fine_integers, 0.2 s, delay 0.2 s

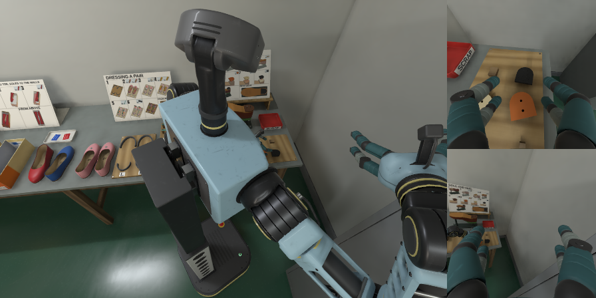R 297 -278 676, 80 53 -29, 60 -72 34, 112, tips 19 -66 131, 19 66 131, -19 66 131, -19 -66 131. L 469 175 88, 74 -25 -63, -32 -95 -1, 68, tips 19 42 131, 19 -42 131, -19 -42 131, -19 42 131. Base. Camera -118 -312 975, 33 53 -78, 84 -54 0
29659,-27808,67645,-21579,-11050,-17829,11170,1858,-6585,13116,1857,6568,13122,-1857,6568,13122,-1857,-6569,13121,46916,17543,8807,26773,-4484,12876,6759,1857,4182,13118,1857,-4197,13121,-1857,-4209,13135,-1857,4195,13125,0,0,0

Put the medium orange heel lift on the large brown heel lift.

29701,-27726,67647,-21572,-11072,-17845,11170,1858,-6583,13117,1857,6567,13123,-1857,6567,13123,-1857,-6567,13123,46775,17336,7088,26777,-4476,12852,6791,1857,4196,13118,1857,-4223,13148,-1857,-4170,13165,-1857,4164,13154,-4,2,0
